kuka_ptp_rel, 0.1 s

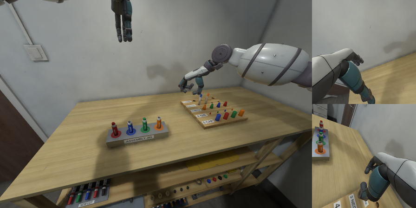R joints -28 100 73 102 106 -63 -16, 702 -465 985, -1 1 -100, 81 58 0, 19, tips 24 30 133, 25 85 135, 9 54 93. L joints 148 6 -71 69 70 -100 58, 819 -144 1276, 0 0 -100, -100 0 0, 119, tips 22 14 152, 30 -130 154, 6 -130 154. Torso joints 288. Base. Camera 257 -37 1261, 78 -35 -52, -41 -91 0

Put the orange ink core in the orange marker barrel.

R: PTP_REL {A1 0.36, A2 -0.26, A3 -0.49, A4 -2.80, A5 1.33, A6 -0.81, A7 -3.26}
